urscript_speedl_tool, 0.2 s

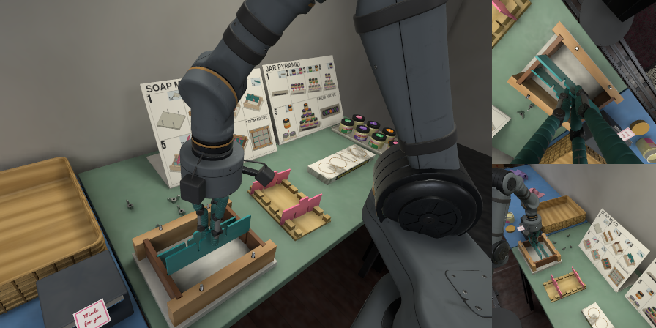R -34 429 367, 0 100 0, 62 0 -78, 9. Base. Camera 539, 5 57 82, 100 -8 0

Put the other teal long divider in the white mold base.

speedl(in_tool([-0.001, -0.001, 0.017, 0.00, 0.00, 0.00]), a=5)
rq_move(255)
set_base([0.000, 0.000, 0.00])
